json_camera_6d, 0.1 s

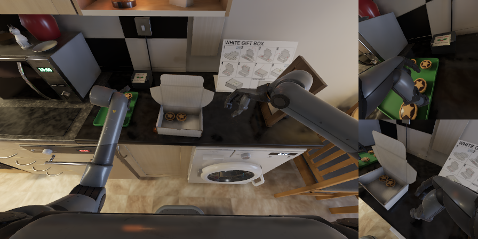R 224 -43 570, -39 69 61, -18 -71 68, 36, tips 17 21 124, 26 73 124, 6 73 125, -13 41 66. L -299 -85 713, 20 41 89, 61 66 -44, 47, tips 17 -3 124, 27 -89 125, 6 -44 74, -13 -40 67. Base. Head 1 52. Camera 590, 0 -61 -79
{"right": {"position": [0.224, -0.043, 0.570], "rotation": [-0.904, -0.156, -0.399, -0.179, -0.709, 0.682], "gripper": 0.036, "thumb": [0.017, 0.021, 0.124], "index": [0.026, 0.073, 0.124], "middle": [0.006, 0.073, 0.125], "ring": [-0.013, 0.041, 0.066]}, "left": {"position": [-0.299, -0.085, 0.713], "rotation": [0.766, -0.632, 0.122, 0.612, 0.657, -0.440], "gripper": 0.047, "thumb": [0.017, -0.003, 0.124], "index": [0.027, -0.089, 0.125], "middle": [0.006, -0.044, 0.074], "ring": [-0.013, -0.040, 0.067]}, "base": [0.000, 0.000, 0.000], "head": [0.014, 0.914]}

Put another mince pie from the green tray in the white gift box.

{"right": {"position": [0.224, -0.043, 0.570], "rotation": [-0.904, -0.155, -0.399, -0.179, -0.709, 0.682], "gripper": 0.036, "thumb": [0.016, 0.021, 0.123], "index": [0.026, 0.073, 0.124], "middle": [0.006, 0.073, 0.125], "ring": [-0.013, 0.041, 0.066]}, "left": {"position": [-0.318, -0.090, 0.723], "rotation": [0.685, -0.717, 0.132, 0.691, 0.581, -0.431], "gripper": 0.047, "thumb": [0.017, -0.003, 0.124], "index": [0.028, -0.089, 0.125], "middle": [0.006, -0.044, 0.074], "ring": [-0.013, -0.040, 0.066]}, "base": [0.000, 0.000, 0.000], "head": [0.014, 0.914]}
